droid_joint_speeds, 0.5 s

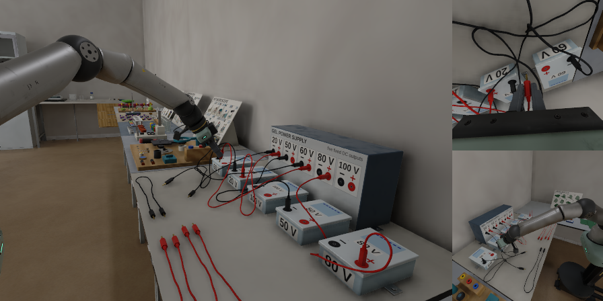R joints -39 60 -21 58 -10 35 68, 768 311 112, 60 -10 -80, 41 89 20, 13. Torso joints 501. Base. Camera 236 -508 375, 55 80 -25, 83 -56 3

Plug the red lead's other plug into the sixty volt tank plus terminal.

[-0.04, 0.36, -0.10, -0.57, -0.20, 0.13, -0.17, 1.00, 0.000, 0.000, 0.000, 0.000]
